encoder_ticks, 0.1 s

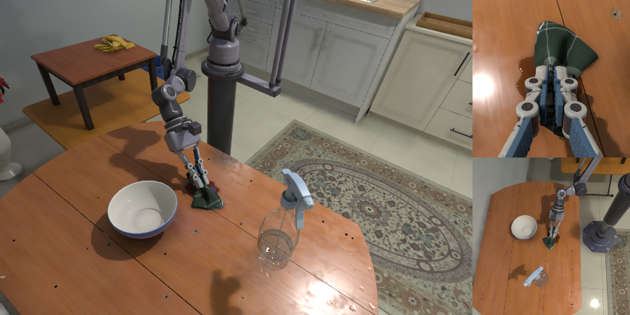R joints -18 45 158 39 69 113, 448 289 821, 17 67 -72, 97 -23 1, 5. Camera 836 640 1377, -63 -40 -67, -60 80 8
1848,2563,3848,2496,2831,3338,5

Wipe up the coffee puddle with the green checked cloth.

1849,2577,3859,2494,2834,3338,2
